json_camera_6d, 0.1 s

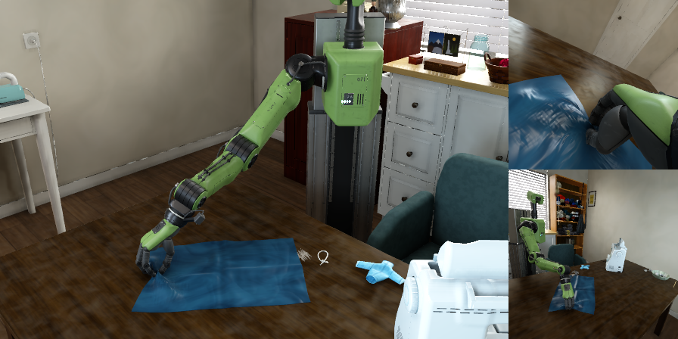R -255 271 1421, 2 95 32, -92 15 -37, 11, tips 16 40 120, 21 63 123, 4 69 124, -12 70 122. Camera 857, -2 -91 -42
{"arm": {"position": [-0.255, 0.271, 1.421], "rotation": [0.393, 0.288, -0.873, -0.919, 0.148, -0.365], "gripper": 0.011, "thumb": [0.016, 0.040, 0.120], "index": [0.021, 0.063, 0.123], "middle": [0.004, 0.069, 0.124], "ring": [-0.012, 0.070, 0.122]}}

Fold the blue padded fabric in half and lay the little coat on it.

{"arm": {"position": [-0.252, 0.271, 1.423], "rotation": [0.393, 0.285, -0.874, -0.919, 0.142, -0.367], "gripper": 0.001, "thumb": [0.016, 0.045, 0.119], "index": [0.021, 0.058, 0.122], "middle": [0.004, 0.063, 0.123], "ring": [-0.012, 0.064, 0.122]}}
